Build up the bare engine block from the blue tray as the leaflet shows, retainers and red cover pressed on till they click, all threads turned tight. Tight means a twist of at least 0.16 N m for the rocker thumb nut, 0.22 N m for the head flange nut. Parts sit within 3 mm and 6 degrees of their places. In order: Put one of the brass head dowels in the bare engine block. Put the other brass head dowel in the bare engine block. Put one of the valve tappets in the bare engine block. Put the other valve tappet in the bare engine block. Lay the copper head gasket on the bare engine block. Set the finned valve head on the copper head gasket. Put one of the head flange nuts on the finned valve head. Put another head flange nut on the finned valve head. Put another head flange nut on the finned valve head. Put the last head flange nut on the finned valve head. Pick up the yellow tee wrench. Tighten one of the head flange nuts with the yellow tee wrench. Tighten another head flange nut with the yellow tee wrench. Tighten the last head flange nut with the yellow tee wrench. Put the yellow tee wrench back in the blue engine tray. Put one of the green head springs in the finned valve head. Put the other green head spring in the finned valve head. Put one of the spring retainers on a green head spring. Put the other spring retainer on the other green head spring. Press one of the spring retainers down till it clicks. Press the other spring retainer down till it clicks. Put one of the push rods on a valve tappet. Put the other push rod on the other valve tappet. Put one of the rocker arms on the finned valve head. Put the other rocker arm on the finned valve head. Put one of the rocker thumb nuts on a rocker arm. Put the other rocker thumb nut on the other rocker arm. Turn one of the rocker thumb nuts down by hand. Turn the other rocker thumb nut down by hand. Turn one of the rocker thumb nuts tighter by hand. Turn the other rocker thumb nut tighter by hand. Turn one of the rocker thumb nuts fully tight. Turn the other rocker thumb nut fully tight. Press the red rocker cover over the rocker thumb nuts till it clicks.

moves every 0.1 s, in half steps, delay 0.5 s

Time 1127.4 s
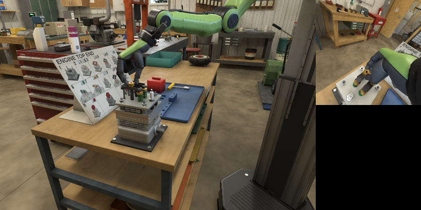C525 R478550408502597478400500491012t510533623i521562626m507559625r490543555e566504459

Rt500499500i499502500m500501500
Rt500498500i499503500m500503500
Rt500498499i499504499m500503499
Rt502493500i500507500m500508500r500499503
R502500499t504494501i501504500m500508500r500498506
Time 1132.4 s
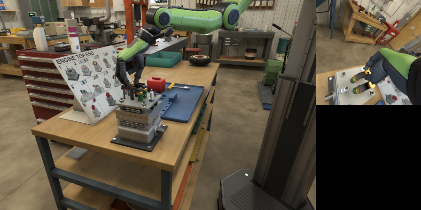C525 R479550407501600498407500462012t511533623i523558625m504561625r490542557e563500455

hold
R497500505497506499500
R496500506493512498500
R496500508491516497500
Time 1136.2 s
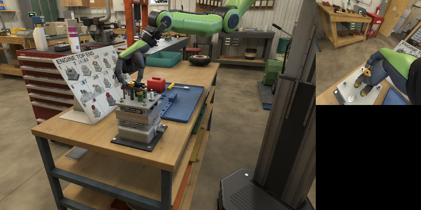C525 R478550408502597476400500492028t514525624i524569625m506568625r490540564e566504459

R506472511507494502500
R510484524513488502500
R514498531517486501500
R514500529517486501500
R509498520513488502500
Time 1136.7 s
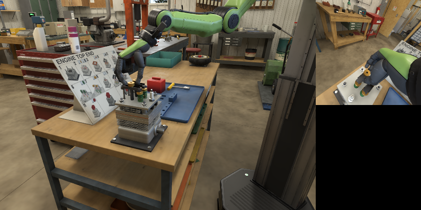C525 R478548408502597477400500492028t515525625i524568625m506568625r490540566e565504459

R505500509
R503500501
R500500500
hold
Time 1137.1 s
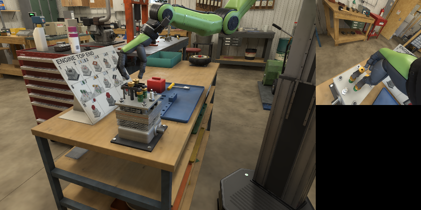C525 R481546414502599487401500483028t515525625i524568625m506568625r490540566e567506462

hold
R500508500
R500516500
R502520499
R500518500
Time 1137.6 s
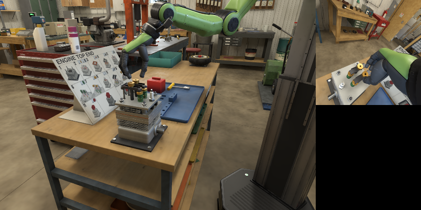C525 R481546415502600490402500480028t515525625i524568625m506568625r490540566e567507463

R500510500
hold
hold
hold
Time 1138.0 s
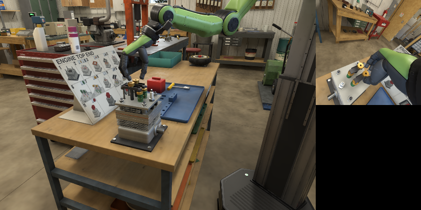C525 R481548415502599490402500480028t515525625i524568625m506568625r490540566e567507463

Rt500505500i500495500m500496500
Rt500506500
Rt500506500i500494500m500495500
Rt500500499i500494500m500495500
Rt500500499i500494500m500495500
Rt500502499i499498499m501500500
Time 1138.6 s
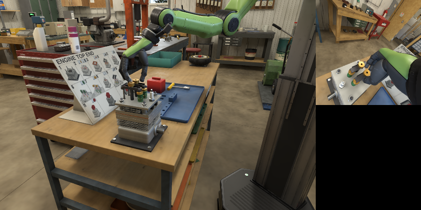C525 R481550416502599490402500480028t515525625i524568625m506568625r490540566e567507463

Rt502521494i498491497m500493497r500500499
Rt505539483i497483493m499485492r500500497
R502500499t507549472i496476488m498478487
Rt507546473r500500497
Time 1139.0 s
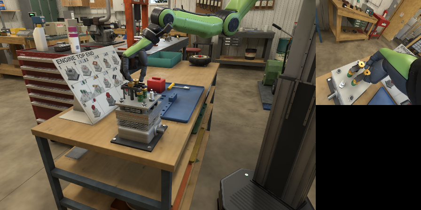C525 R481550416502599490402500480018t515529625i524562626m506562625r490540566e567507463

Rt506544476i495476489m499478488r500500497
Rt506544475r500500497
Rt506546472i496475488m499478487r500500497
Ri493480491m501477487r500501497
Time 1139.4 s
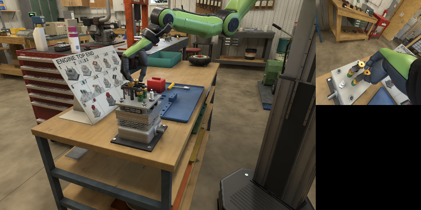C525 R481550416502599490402500480014t515531624i525560626m506561625r490540565e568507463

R497500499499502498500i492480490r500501497
R497500499496506499500
R499500496493508498500
R499498496491512499500t504546473i489479489m500480488r500501499
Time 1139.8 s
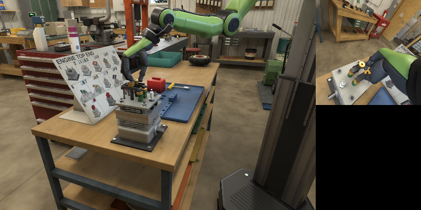C525 R481550415502599490402500480011t515532624i527557625m504560625r490540560e568507463

R499498496489514499500
R499500496487512500500
R498500494489510499500t504545473i490475487r499501499
hold
